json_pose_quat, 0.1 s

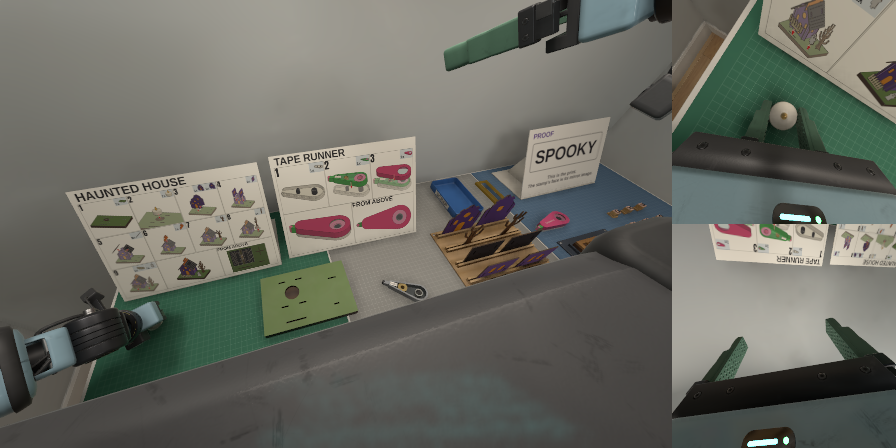R 364 -280 551, 83 25 -50, -34 94 -8, 110. L 423 365 16, 48 16 -86, 32 -95 0, 35. Base. Camera 97 -22 623, 62 -18 -76, -28 -96 0
{"right": {"position": [0.364, -0.280, 0.551], "rotation": [0.499, -0.170, 0.848, 0.050], "gripper": 0.110}, "left": {"position": [0.423, 0.365, 0.016], "rotation": [0.043, -0.952, -0.155, -0.260], "gripper": 0.035}, "base": [0.000, 0.000, 0.000]}

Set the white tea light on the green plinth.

{"left": {"position": [0.423, 0.365, 0.031], "gripper": 0.000}}
